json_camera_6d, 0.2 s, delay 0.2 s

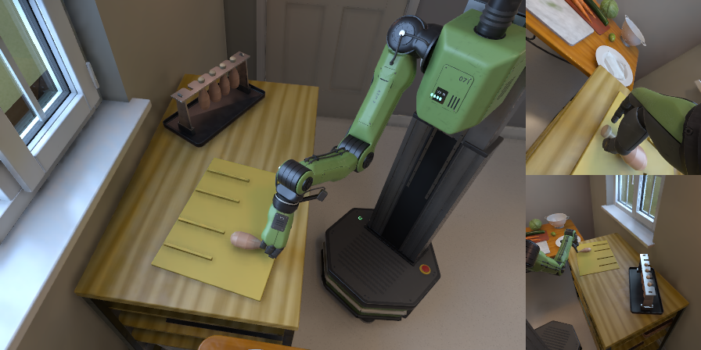R 30 190 979, -17 50 85, -28 81 -52, 20, tips 15 23 124, 15 72 126, 7 43 74, -10 40 66. Base. Camera 913, 1 -65 -76
{"arm": {"position": [0.030, 0.190, 0.979], "rotation": [0.946, 0.324, -0.004, -0.278, 0.806, -0.523], "gripper": 0.020, "thumb": [0.015, 0.023, 0.124], "index": [0.015, 0.072, 0.126], "middle": [0.007, 0.043, 0.074], "ring": [-0.010, 0.040, 0.066]}, "base": [0.000, 0.000, 0.000]}

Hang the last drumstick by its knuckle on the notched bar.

{"arm": {"position": [0.030, 0.199, 0.990], "rotation": [0.945, 0.328, -0.002, -0.280, 0.804, -0.524], "gripper": 0.020, "thumb": [0.016, 0.023, 0.124], "index": [0.015, 0.071, 0.126], "middle": [0.007, 0.043, 0.074], "ring": [-0.010, 0.040, 0.065]}, "base": [0.000, 0.000, 0.000]}
